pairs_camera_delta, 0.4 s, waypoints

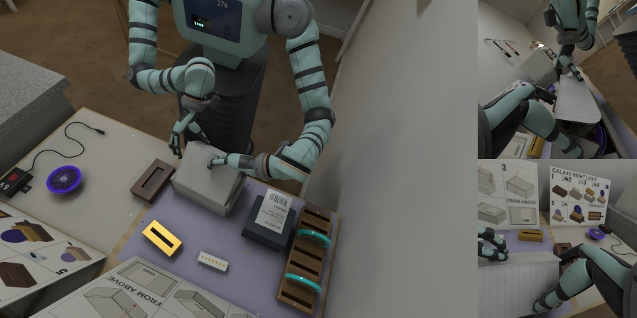R -133 -32 694, 28 79 55, -88 44 -18, 76, tips 13 -5 105, 18 84 106, 3 83 105. L -28 30 653, -38 34 86, 91 33 27, 81, tips 12 10 103, 19 -89 104, 4 -90 105. Base. Camera 704, 10 -54 -84

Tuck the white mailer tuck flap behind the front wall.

R: position x=-11 y=+27 z=+10 rotation rx=-0.1 ry=+0.0 rz=-0.1 grip=-1 thumb thumb_x=+0 thumb_y=+0 thumb_z=+0 index index_x=+0 index_y=+0 index_z=+0 middle middle_x=+0 middle_y=+0 middle_z=+1 | L: position x=+2 y=-3 z=+8 rotation rx=-0.7 ry=+2.9 rz=-3.2 grip=-1 thumb thumb_x=+0 thumb_y=-1 thumb_z=+0 index index_x=+0 index_y=+4 index_z=+2 middle middle_x=+0 middle_y=+0 middle_z=+0 | base forward=+0 left=+0 turn_left=+0.0
